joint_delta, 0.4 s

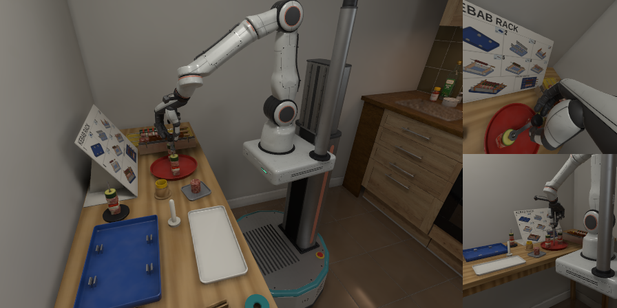R joints 7 -4 128 -58 49 70, 517 -144 1021, -2 1 -100, 51 -86 -2, 38, tips 21 37 177, 33 97 178, 9 96 177, -14 57 93, -30 56 84. Torso joints 535. Base. Camera 679 871 1481, -36 -80 -48, -91 41 0

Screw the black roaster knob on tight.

R539463538566374378502t500499500i500500501m500501501r500500501l500500500 B500500500
